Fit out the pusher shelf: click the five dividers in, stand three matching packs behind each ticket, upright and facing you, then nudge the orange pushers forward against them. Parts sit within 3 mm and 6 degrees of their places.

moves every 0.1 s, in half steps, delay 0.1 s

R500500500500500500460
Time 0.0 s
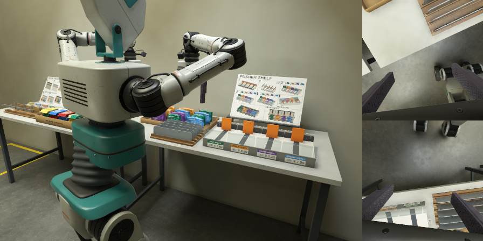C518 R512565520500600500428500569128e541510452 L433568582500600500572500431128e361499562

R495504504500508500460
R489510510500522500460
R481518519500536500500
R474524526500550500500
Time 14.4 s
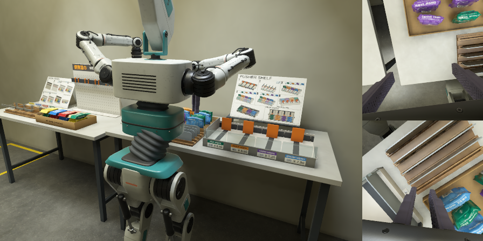C518 R522599594501600499471501596028e578518543 L433568634500600500590500456128e370499594

R423496530502562501500
R423496530502560501500
R426498527500560500500
R432498526500556500500e437488534
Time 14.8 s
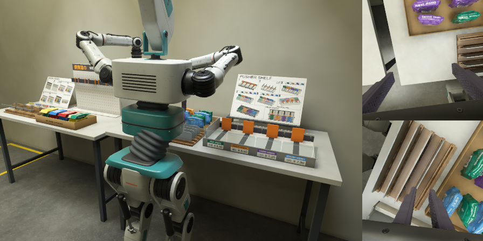C518 R505598600500600500517500599028e565515554 L433568634500600500590500456128e370499594

R445498520502544501500
R463498514502530501500
R481500507502516501500
hold
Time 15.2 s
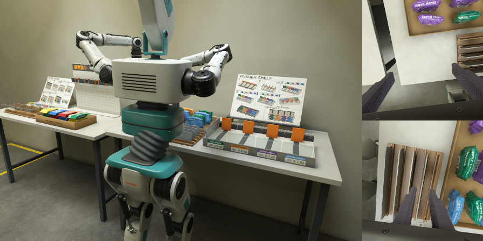C518 R495598604501600500545500589028e553514560 L433568634500600500590500456128e370499594

hold
hold
R514524492
R528550485
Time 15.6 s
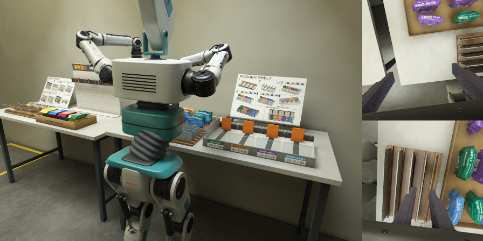C518 R495598604500600500546499589028e553514560 L433568634500600500590500456128e370499594

R539572479
R540582480
R527584486
R510576495
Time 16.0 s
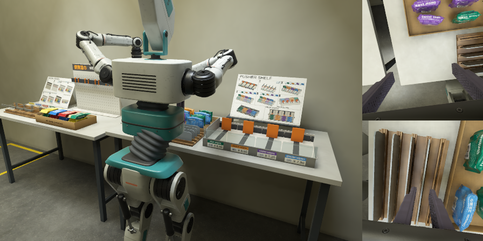C518 R503615600500600500546500589028e560520559 L433568634500600500590500456128e370499594

R501564498
R500552500e492522509
R500528500
R500508500
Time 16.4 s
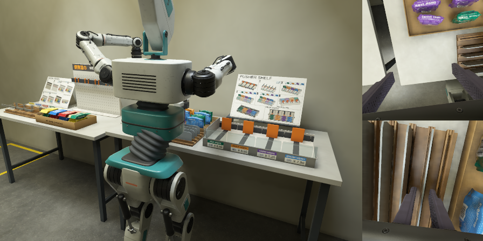C518 R504628599500600500546500589028e559527561 L433568634500600500590500456128e370500594

hold
hold
R500500500500500500472
hold
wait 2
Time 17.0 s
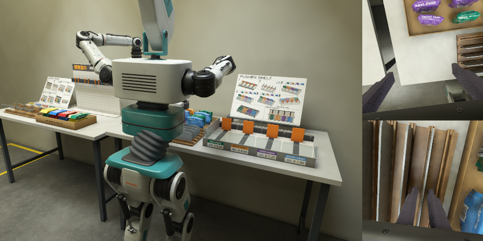C518 R503628600500600500546500589011e559527561 L433568634500600500590500456128e370500594

hold
hold
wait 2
R500472500
R500442500
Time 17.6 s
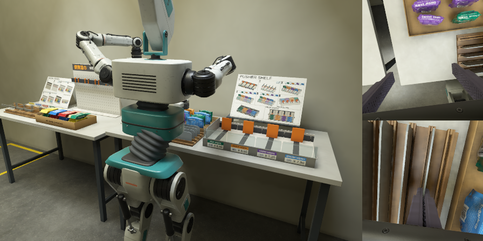C518 R504628599500600500546500589002e559527561 L433568634500600500590500456128e370500594

R500414500
R504398498499498502500
R522398490499486502500
R547412482498470499500
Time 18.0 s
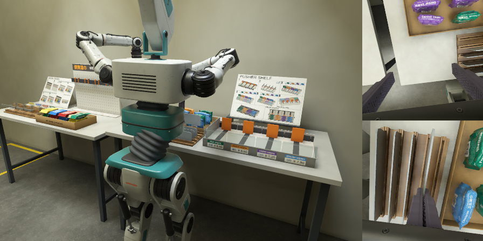C518 R504608599499600501544500590002e562519557 L433568634500600500590500456128e370500594

R573448470498456499500
R589480463498446499500e569496439
R595496460500442500500e570506433
R596498459500440500500e568512429
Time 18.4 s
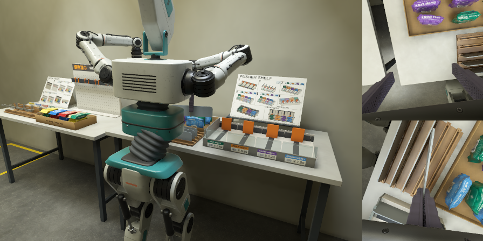C518 R521598593499600500510500599002e574514546 L433568634500600500590500456128e370500594

R596498459498440499500
R595498460499440497500
R595498460499440497500
R596496459498440499500
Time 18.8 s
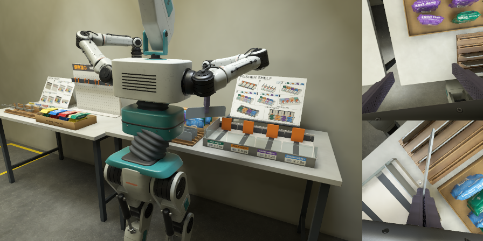C518 R542598584499600501465499594002e589518529 L433568634500600500590500456128e370499594

R596496459498440499500
R595498460499440497500e526514420
R593498461499442497500
R586496464498446499500
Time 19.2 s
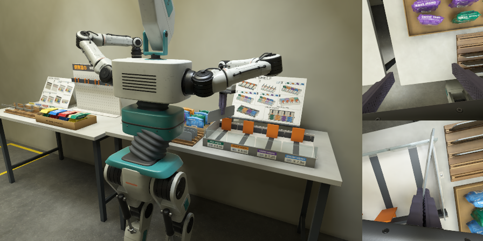C518 R563597575500600500428500569002e597523510 L433568634500600500590500456128e370499594

R567496471498456499500
R547498482500470500500
R523498493501484498500
R506500499
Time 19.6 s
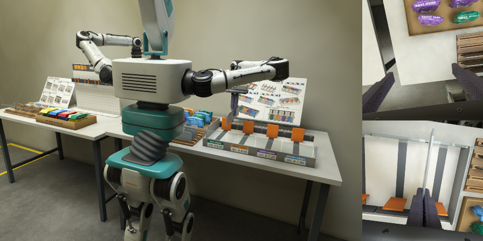C518 R577596570499600500411499546002e600527499 L433568634500600500590500456128e370500594

hold
hold
R498520499
R498540499
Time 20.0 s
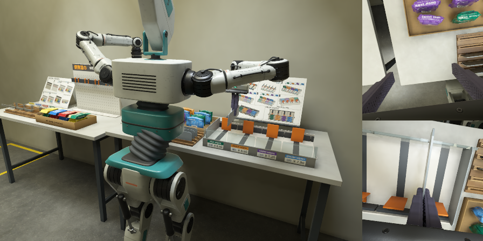C518 R577597570500600500411500545002e600527498 L433568634500600500590500456128e370499594

R500552500
R500554500
R500552500
R501548503500500500500e500508512
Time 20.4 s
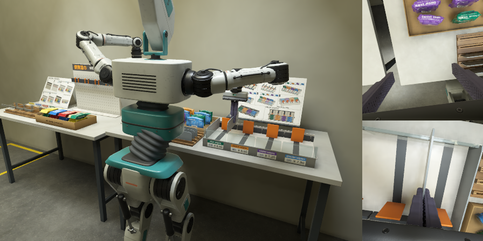C518 R577608570500600500411500545002e601530499 L433568634500600500590500456128e370499594

R503542507
R503536507
R501532503
R501528503
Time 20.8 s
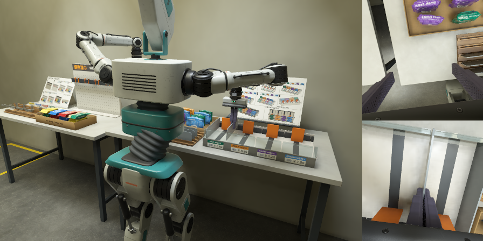C518 R577617570500600500411500545002e601532501 L433568634500600500590500456128e370499594

R502518504
hold
hold
R501516503
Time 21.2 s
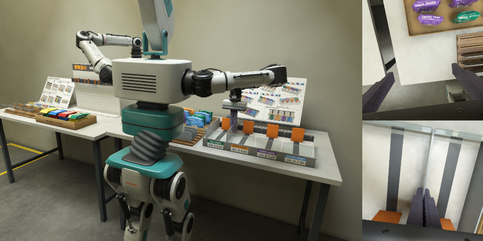C518 R577620570500600499411500545002e601534502 L433568634500600500590500456128e370499594

R501530503
R502532504
R502532504
hold
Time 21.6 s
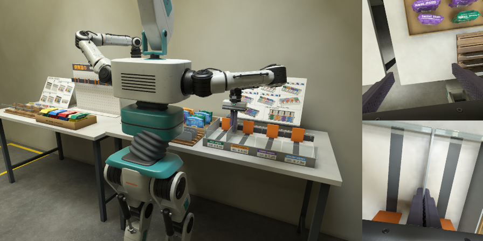C518 R577621570500600499411500545002e601534502 L433567634500600500590500456128e370499594

hold
R502514501
R500498500
R500496500
hold
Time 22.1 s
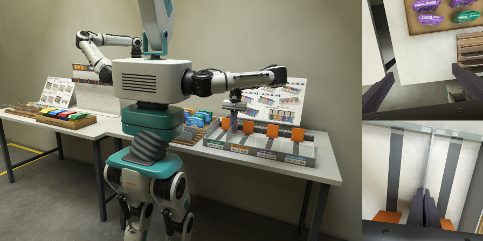C518 R577621570500600500411500545002e601534502 L433568634500600500590500456128e370500594

hold
hold
R500494500500500500526
hold
hold
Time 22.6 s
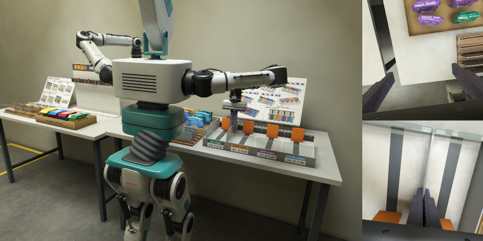C518 R577621570500600500411500545002e601534502 L433568634500600500590500456128e370499594

hold
hold
hold
R500504500
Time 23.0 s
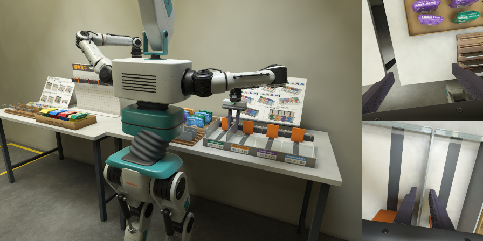C518 R577620570500600500411500545028e601534501 L433568634500600500590500456128e370499594

hold
hold
hold
R500472500
R497440501500502500500
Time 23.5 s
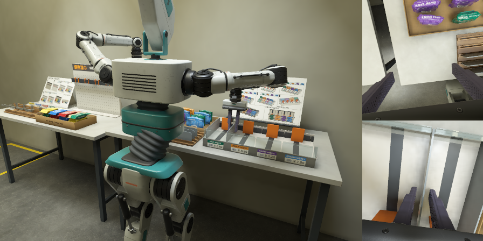C518 R577620570500600500411500545028e601534502 L433568634500600500590500456128e370499594

R485414505500508500500e496466500
R466408509500518500500e493458512
R431434520500536500500e488464542
R398470531500552500500e483468569
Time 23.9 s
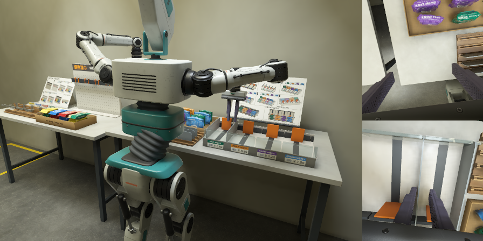C518 R573603571500600500414500551028e600528501 L433568634500600500590500456128e370499594

R382492535499560502500e474468587
R381496536499562502500
R382496535500562500500
R380498534502564501500
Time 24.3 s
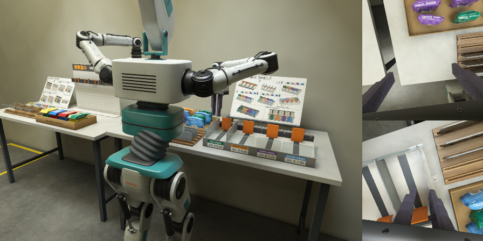C518 R549599578500600500443501582028e594521519 L433568634500600500590500456128e370499594

R381498536501564503500
R381496536501562503500e428474589
R381496536502562501500e418470583
R382498535502564501500
